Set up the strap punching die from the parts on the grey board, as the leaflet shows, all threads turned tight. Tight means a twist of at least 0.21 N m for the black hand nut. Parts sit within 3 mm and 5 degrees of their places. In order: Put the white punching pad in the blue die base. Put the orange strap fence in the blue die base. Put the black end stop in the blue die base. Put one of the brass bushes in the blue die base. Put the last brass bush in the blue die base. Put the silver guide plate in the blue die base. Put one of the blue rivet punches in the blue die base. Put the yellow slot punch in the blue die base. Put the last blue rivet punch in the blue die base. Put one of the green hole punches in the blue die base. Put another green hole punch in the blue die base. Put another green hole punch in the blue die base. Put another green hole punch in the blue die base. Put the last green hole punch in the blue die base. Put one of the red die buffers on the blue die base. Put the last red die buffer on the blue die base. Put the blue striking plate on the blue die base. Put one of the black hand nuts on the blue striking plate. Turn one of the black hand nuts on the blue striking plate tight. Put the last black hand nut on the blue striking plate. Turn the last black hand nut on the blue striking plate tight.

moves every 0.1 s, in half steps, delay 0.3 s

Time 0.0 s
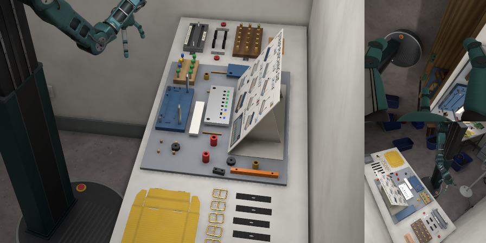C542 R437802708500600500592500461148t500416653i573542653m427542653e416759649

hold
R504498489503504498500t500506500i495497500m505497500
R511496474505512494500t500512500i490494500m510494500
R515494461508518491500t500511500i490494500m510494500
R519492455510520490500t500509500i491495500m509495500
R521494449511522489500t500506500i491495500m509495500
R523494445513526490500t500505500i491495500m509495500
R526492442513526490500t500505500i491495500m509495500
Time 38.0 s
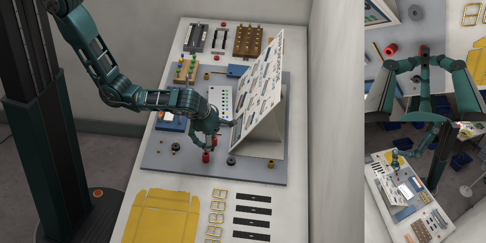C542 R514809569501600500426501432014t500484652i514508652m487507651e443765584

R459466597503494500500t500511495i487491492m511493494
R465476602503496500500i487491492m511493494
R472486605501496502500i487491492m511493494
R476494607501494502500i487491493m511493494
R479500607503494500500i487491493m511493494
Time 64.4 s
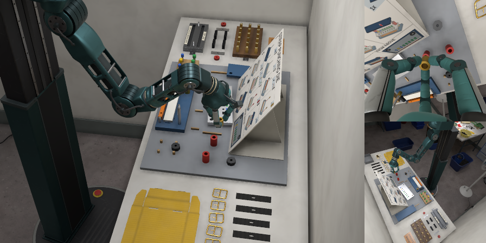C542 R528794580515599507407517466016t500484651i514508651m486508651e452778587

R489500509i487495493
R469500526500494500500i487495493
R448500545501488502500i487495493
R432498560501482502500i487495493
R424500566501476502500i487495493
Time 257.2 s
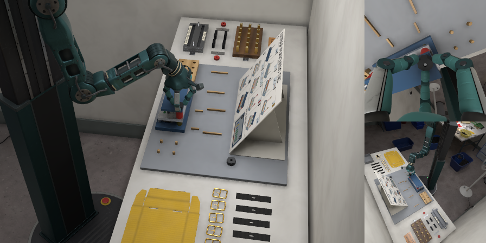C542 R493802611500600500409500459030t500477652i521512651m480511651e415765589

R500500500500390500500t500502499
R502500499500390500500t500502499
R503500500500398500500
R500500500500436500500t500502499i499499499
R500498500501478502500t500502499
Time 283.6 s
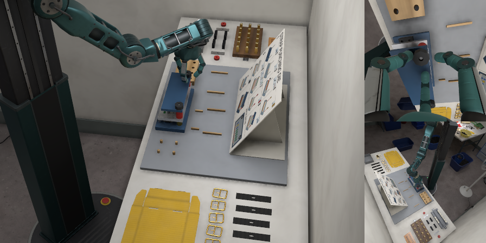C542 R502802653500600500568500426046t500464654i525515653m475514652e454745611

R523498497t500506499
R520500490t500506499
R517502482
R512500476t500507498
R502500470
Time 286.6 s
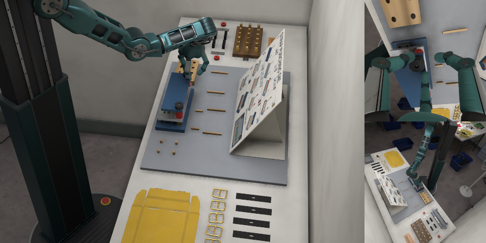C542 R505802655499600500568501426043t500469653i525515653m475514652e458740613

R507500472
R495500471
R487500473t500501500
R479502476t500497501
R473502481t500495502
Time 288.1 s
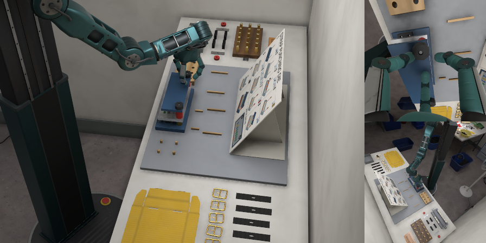C542 R500802650499600500568501426044t500467653i525515653m475514652e453746609

R523500510t500506499
R524500502t500505499
R522498493t500505499
R521500484t500506499
R514500479t500505499
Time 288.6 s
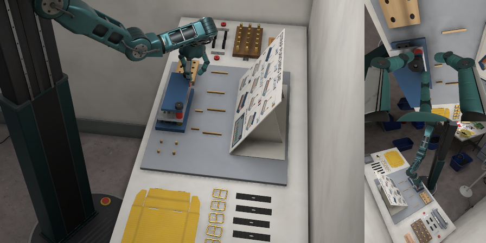C542 R506802655499600500568501426044t500467653i525515653m475514652e458740613

R505500474t500506498
R495500471
R486500468
R475502471
R469500479t500497501
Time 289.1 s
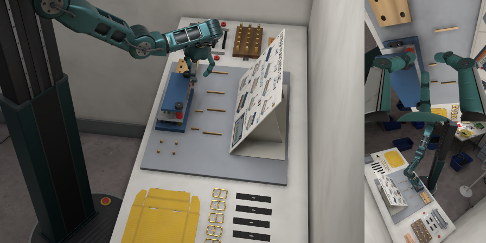C542 R510802652500600501567500426041t500472652i525515653m475514652e461737612

R466502488t500495502
R469502499t500493503
R473502508t500492503
R477502515t500490503
R483502523t500488504
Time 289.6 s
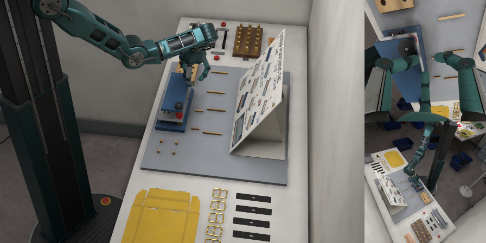C542 R505802646500600500567500426037t500478650i525515653m475514652e456744608

R490502530t500488504
R502502532t500490503
R512500531
R508498524t500499500
R496498518t500504499
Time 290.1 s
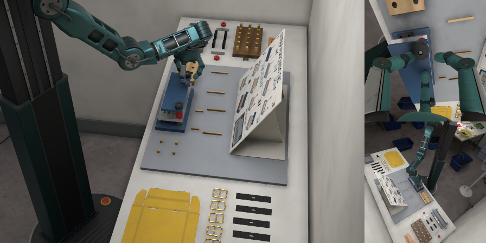C542 R500802650499600500568501427044t500467654i525515653m475514652e453746609

R489498511502492499500t500506498
R489500506500480500500
R495500504500468500500
R498500504500460500500
R500502503500466500500
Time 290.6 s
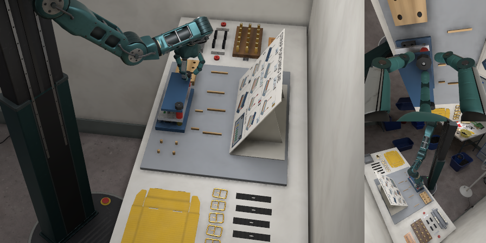C542 R501802655500600500571500430043t500469653i525515653m475514652e454744613

R501500502500482500500
hold
hold
hold
R499502498t500506500i495497500m504498500
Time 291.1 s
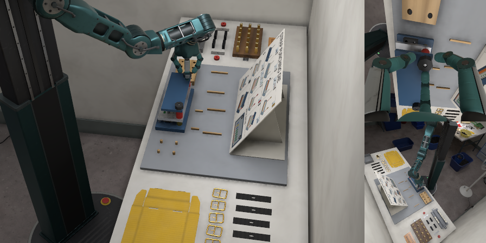C542 R500802656500600500587500450042t500470653i525515653m475514652e457740616

R499504498t500511500i490494500m509495500
R499504498t500512500i490494500m510494500
R499502498500508500500t500504499i495497498m505497499
R499500498500542500500t500509495i486492492m513493493
R499502498500578500500t500517490i476486484m523487485
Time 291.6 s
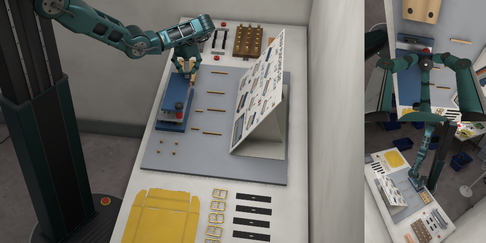C542 R500802656500600500586500450029t500478653i520512653m480512652e457740616

R499500498500592500500t500521488i472484481m527485482
R499498498500596500500t500521488m526485482
R499498498500596500500t500521488
R497498500500596500500
R499498498499596498500
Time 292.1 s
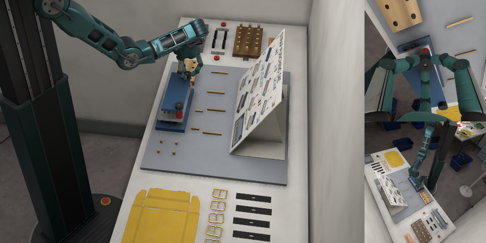C542 R500803656500600500545500411024t500480651i518510652m482510651e451747611

R499496498499598498500
R499496498500598497500
R499496498500590497500t500517492i479488488m520488488
R499496498502556499500t500506498i492495497m507496497
Rt500499500i501500500m499500500
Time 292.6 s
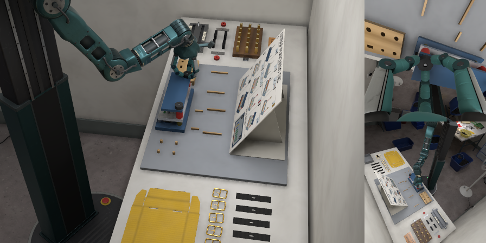C542 R500803656499600500456499410024t500480651i518510652m482510651e438756607

Rt500499500
Rt500499499i501501499m499501499
Rt500499499
Ri501501500
hold
R500500500498494501500
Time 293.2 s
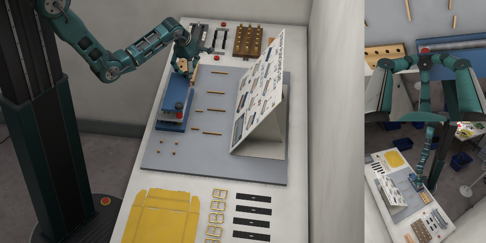C542 R500802656500600501429501430029t500477652i520511652m480511651e433758607

R499500498498460501500
R499500498500424500500
R500500500500406500500
R500500500500404500500
R502500499500404500500
R503500500500404500500
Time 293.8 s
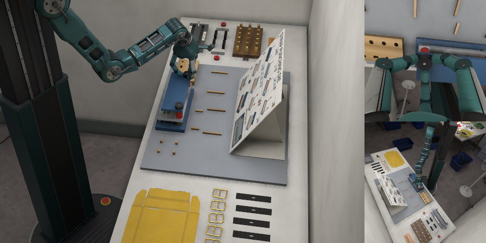C542 R500802656500600500453500412031t500475651i521512652m480511651e436757607

R501500502500404500500t500501500
R501500502501402502500
R500500500501402502500
R500498500500410500500
R498498501500444500500
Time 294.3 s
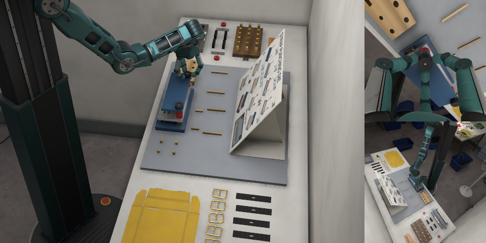C542 R500803656500600499541499409031t500476651i521512652m480511651e448749610

Ri499499499
R499500498500498500500
Rt500500501i501500500m499500501
Rt500502501m501499501
hold
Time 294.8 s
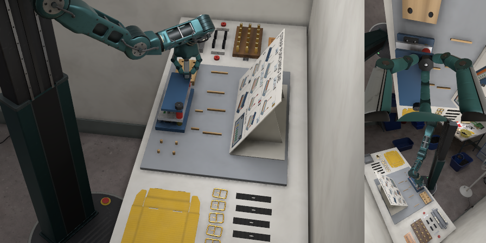C542 R500802656500600500586500450031t500477651i521512652m480511651e457740616

Rt500504500m503499501
Rt500504500m503498500
Rt500499500m504498500
Rt500508497i489494496m510494495
Rt500517492i478487489m521488488
R501500502500506500500t500518491i477487487m522488486
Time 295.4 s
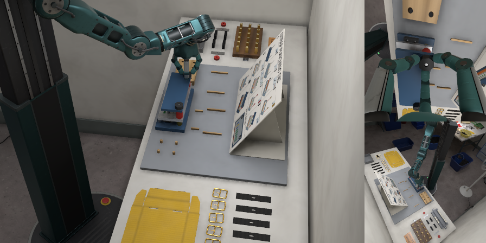C542 R500802656500600500586500450029t500479653i522513652m481511653e457740616

R501500502500540500500t500516492i480488489m520489488
R502498499500578500500
R502498499500594500500t500516492i480488489m521488487
R502498499500598500500t500518491i478487488m523487486
R500498497500598497500t500520489i475486485m525485483
R500498497500598497500t500522488i473484483m528484481
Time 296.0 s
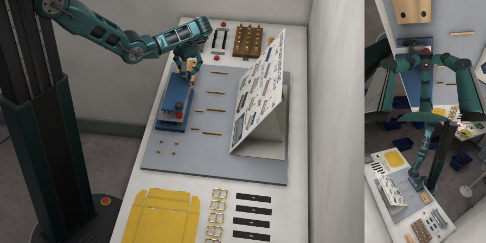C542 R500803656500600500568500427025t500481652i520511651m483510652e453745613

R499498496500598500500
R499498496500598500500
R499498496499598498500m527484481
R499498496500592497500t500517491i479488488m521488487
R500498497500558497500t500507497i493496497m507496496
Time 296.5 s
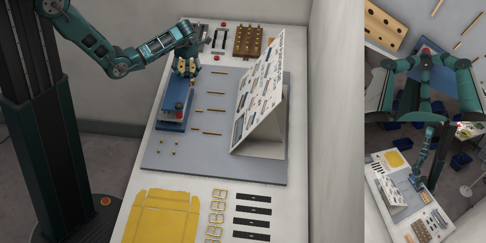C542 R500803656499600500483500401024t500481652i520511651m483510652e440755607

Rt500501500i502501501m499501501
Rt500501499i503502500m498501500
Rt500500499m498501500
Rt500499499i503502500m498501499
Ri502501500
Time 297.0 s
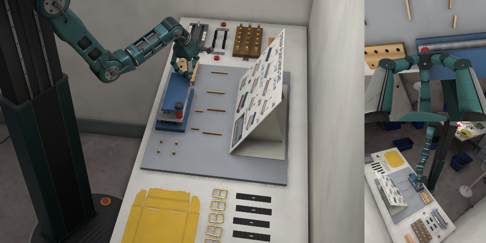C542 R500803656500600500429500429026t500478653i519511651m483510652e433758607

Ri500500501
R498500501500494500500i499499500
R500500500500460500500
R499500498500424500500
R500500500500406500500
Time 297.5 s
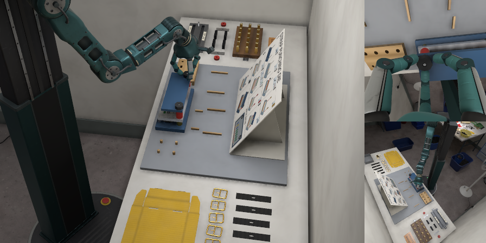C542 R500802656500600500429500430032t500476652i522513651m480512652e434758607

R502500499500404500500
R502500499500404500500
R500498500500404500500
R501498502500402500500
R501500502501404502500t500499500m499501500
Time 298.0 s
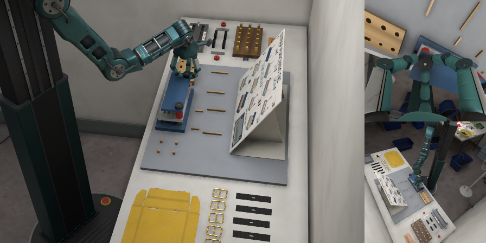C542 R500803656500600500487500401032t500476652i521512651m480512651e440755607

R500500500498404501500
R500498500500410500500
R500498503501444502500i500500501m499501501
hold
hold
